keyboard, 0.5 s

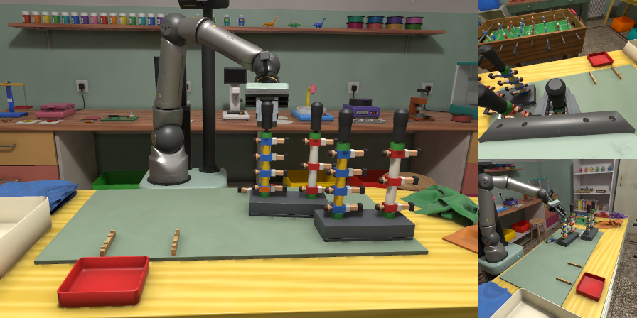R 70 146 883, -4 57 -82, -100 0 5, 26. Base. Camera 393, 0 27 96, 100 -1 0

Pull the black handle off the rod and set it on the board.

> a10 l3 x26
